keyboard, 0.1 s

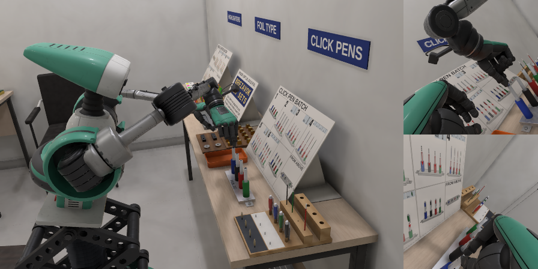R 69 511 1093, 10 99 -11, 40 -14 -91, 0, tips 15 38 125, 16 53 126, 6 44 69, -10 41 62, -21 40 56. L 7 507 1245, 51 74 -44, -63 67 39, 8, tips 15 -35 125, 21 -58 125, 4 -59 126, -12 -59 122, -28 -61 110. Base. Camera 1446, -3 40 92, 100 8 0

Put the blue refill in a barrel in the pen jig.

R> thumb 0 -1 0
